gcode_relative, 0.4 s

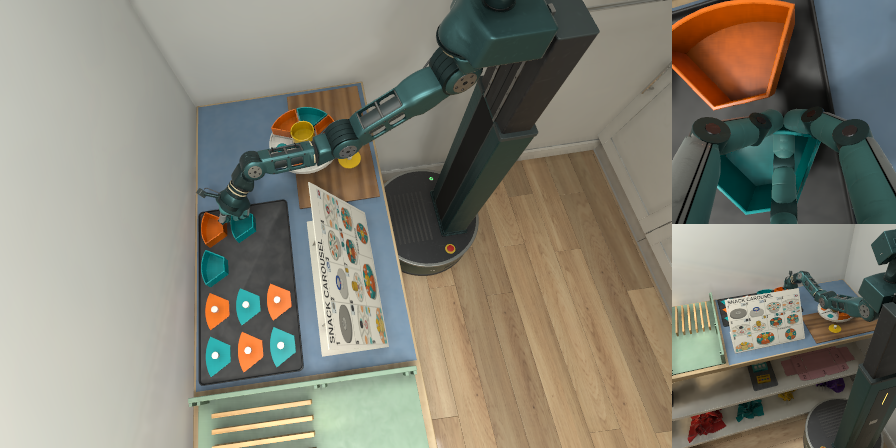R 768 153 40, 34 -2 -94, -66 -72 -23, 3, tips 0 -10 151, 8 5 152, -9 5 152. Base. Camera 434 668 1117, 1 -37 -93, -99 14 -6

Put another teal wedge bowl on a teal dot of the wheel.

G91 G1 X0.7 Y0.0 Z8.6 A0.0 B0.0 C0.0 S1.6
M100 (thumb) 0.0 1.2 -0.6
M100 (index) -1.7 -1.0 -1.4
M100 (middle) 1.6 -1.4 -2.5
